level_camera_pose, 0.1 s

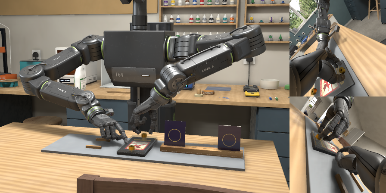R -93 349 1095, 26 89 -37, 51 -45 -73, 0, tips 28 65 79, 24 92 102, 4 34 54, -8 32 50, -19 31 46. L 0 309 1130, 2 100 0, 98 -2 -22, 26, tips 13 -20 104, 20 -58 105, 5 -59 105, -8 -34 55, -18 -33 50. Base. Camera 354, 0 17 99, 100 0 0
R477587524526589463551455427000t500500500i500500500m500500500r500500500l500500500 L500577533502600500598498478026t500500500i500500500m500500500r500500500l500500500 B500500500

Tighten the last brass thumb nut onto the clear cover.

R476589524525590465551457426000t500501500i498482505r500500501 L500577533501600501597499523026t501500500m500499500
